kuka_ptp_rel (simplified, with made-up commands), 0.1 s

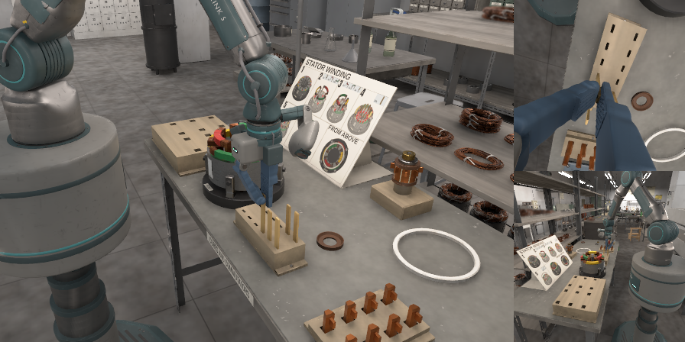R joints 65 38 111 1 30 43, 246 -466 127, 1 -1 -100, 94 -33 1, 3. Torso joints 256. Base. Camera -292 -941 567, 65 60 -46, 68 -74 0

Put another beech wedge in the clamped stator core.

PTP_REL {A1 -0.26, A2 -2.38, A3 -0.12, A4 -0.19, A5 2.46, A6 -0.04}
GRIP(0.0)
